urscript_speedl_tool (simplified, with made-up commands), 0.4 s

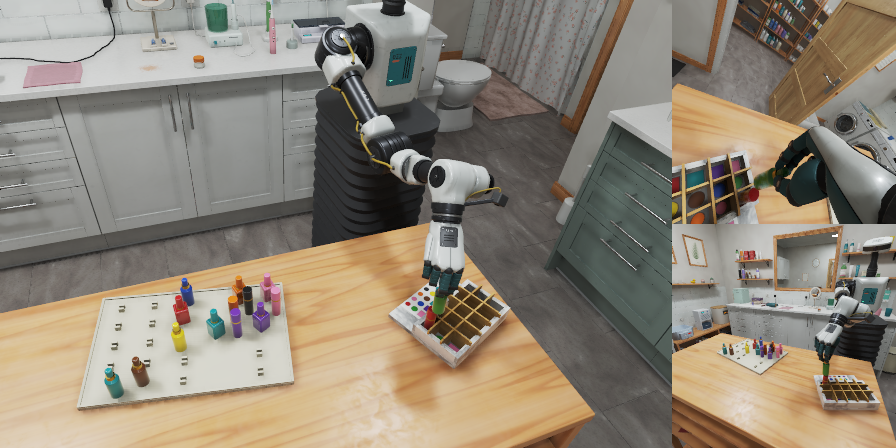R 263 739 691, -1 100 -3, -7 -3 -100, 6, tips 14 36 124, 21 56 125, 4 57 126, -10 40 66, -22 39 59. Base. Camera 923, 4 64 76, 100 -6 0

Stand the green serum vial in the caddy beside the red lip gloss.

speedl(in_tool([0.047, 0.004, -0.001, -0.01, 0.01, -0.07]), a=5)
rq_move(255)
set_thumb([0.000, 0.000, 0.000])
set_index([0.000, 0.000, 0.000])
set_middle([0.000, 0.000, 0.000])
set_ring([0.000, 0.000, 0.000])
set_little([0.000, 0.000, 0.000])
set_base([0.000, 0.000, 0.000])
